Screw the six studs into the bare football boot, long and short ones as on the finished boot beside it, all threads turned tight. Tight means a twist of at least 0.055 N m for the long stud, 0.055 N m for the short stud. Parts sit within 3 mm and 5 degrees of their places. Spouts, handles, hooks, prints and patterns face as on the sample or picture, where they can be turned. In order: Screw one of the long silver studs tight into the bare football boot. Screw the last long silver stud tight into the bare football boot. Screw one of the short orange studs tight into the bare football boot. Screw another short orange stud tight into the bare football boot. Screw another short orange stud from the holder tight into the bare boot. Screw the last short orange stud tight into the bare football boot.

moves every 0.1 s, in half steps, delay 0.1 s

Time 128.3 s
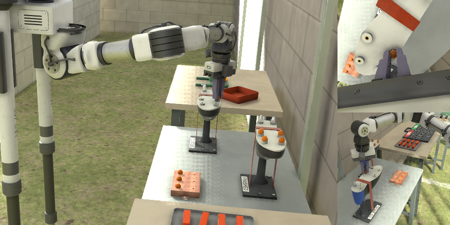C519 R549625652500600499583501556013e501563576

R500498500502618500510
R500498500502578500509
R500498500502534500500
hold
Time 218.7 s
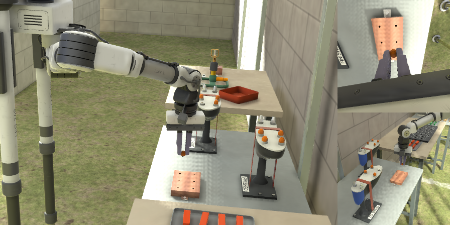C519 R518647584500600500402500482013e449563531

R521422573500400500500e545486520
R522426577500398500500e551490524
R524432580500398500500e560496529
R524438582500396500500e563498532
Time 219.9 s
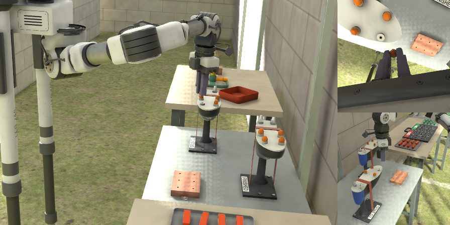C519 R533615633499600500553501415013e485561554

R510508534500462498500e528512527
R506508521500476500500
R504506511
R501502504500496500500
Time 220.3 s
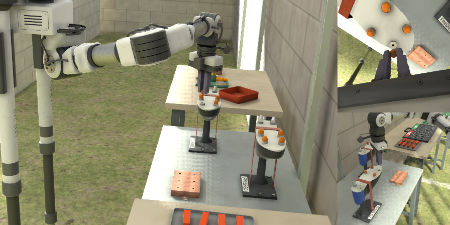C519 R534617639500600500572500431013e491563560

hold
hold
hold
R500510500
R500522500
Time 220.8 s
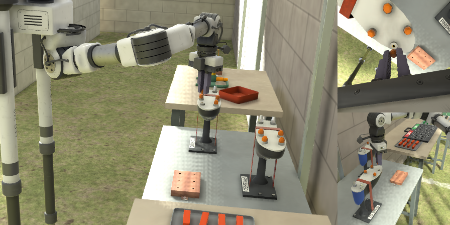C519 R535617639500600500573500431013e492564560

R500530500500498500500
R498528500
R498524498
R500516498
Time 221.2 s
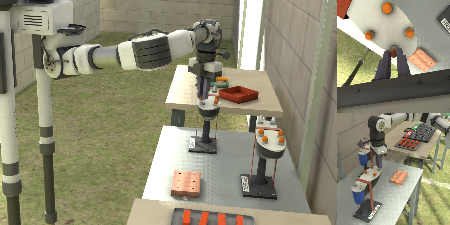C519 R534623639500600500573500432013e492567560

R500512500e498500498
R500508502
hold
hold
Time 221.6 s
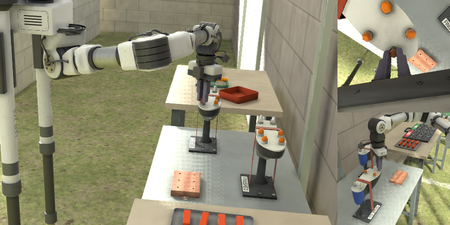C519 R534624639500600500573500432013e492567560

R500502500502548500500
R500502500502596500500e494480501
R502502500502624500500e491468502
R502502500502624500500
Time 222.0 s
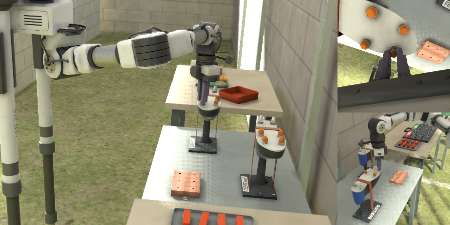C519 R534624639500600500530500405013e491563560

R502502500502624500500e491470504
R502502500502624500500e496492499
R502502498502626500500
R502502498502626500500
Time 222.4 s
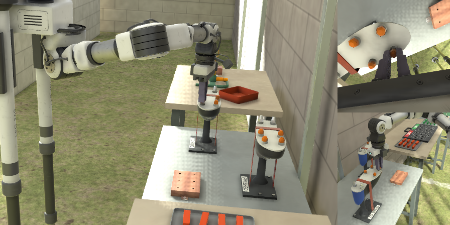C519 R534625640500600500448500415013e491560561

R502502498502624500500e501510496
R502502498502624500500
R502502498502626500500
R500502498502626502500e500504498
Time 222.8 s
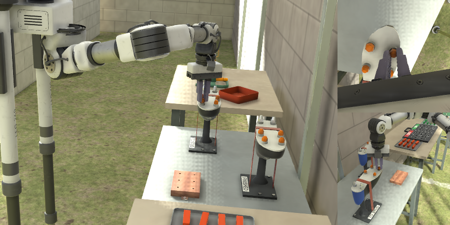C519 R534625640501600500404501473013e491561561

R500502498502624502500
R500502498502624500500e500506498
R500502498502626502500e500506498
R500502498502626502500
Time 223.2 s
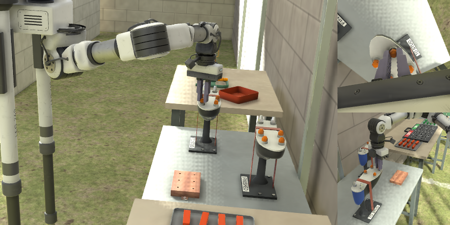C519 R535625640501600499424501565013e491560561

R498502498502624502500e501510496
R498502498502624502500
R498502498502624502500
R498502498502626502500e501508496
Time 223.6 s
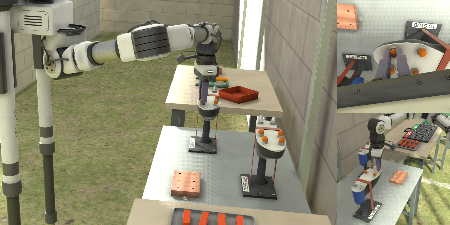C519 R535625639500600499499501600013e491560562

R498502498502626502500
R498502500502624500500
R498502500502624500500e499506496
R498502500502624502500
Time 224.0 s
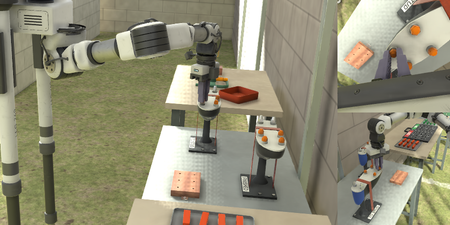C519 R535625639500600499567501574013e491559561

R498502500502624502500
R498502500502618500510
R500502500502578500509e492480501
hold
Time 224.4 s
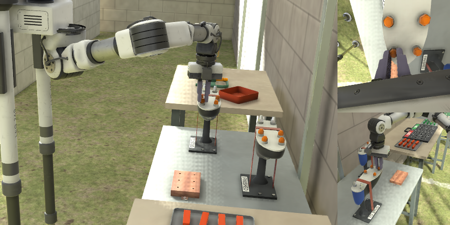C519 R534625639500600499600500501013e490558562

R500502500502506500500
hold
hold
hold
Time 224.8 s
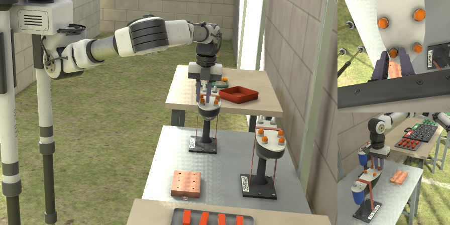C519 R534625639500600500600500494022e490557562

hold
R500500502500450500500
R500500502500402500500e509528496
R500500500500376500500
R500498498500374498500e507530495
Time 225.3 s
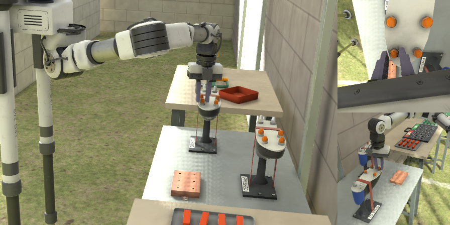C519 R534625639499600500593501536022e491561561

R500500500500374498500
R500500500500374498500e507526497
R500500500500374500500
R500500500500372500500e508528499
